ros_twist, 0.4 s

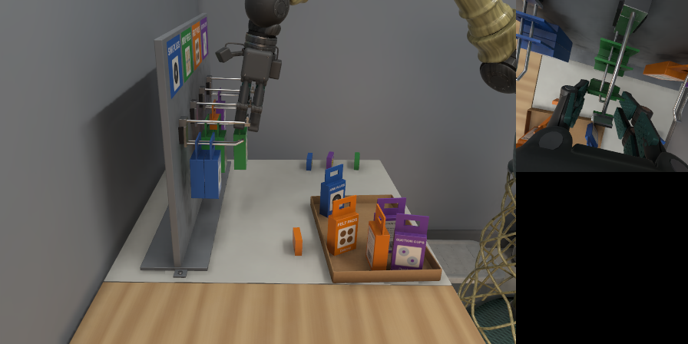R 888 -328 242, 14 -11 -98, -60 -80 0, 55. Camera 1418 489 522, -52 -76 -38, -83 56 -1

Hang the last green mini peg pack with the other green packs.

twist: {linear: {x: 0.029, y: -0.022, z: -0.012}, angular: {x: 0.00, y: 0.00, z: 0.00}}
gripper: {position: 0.052}
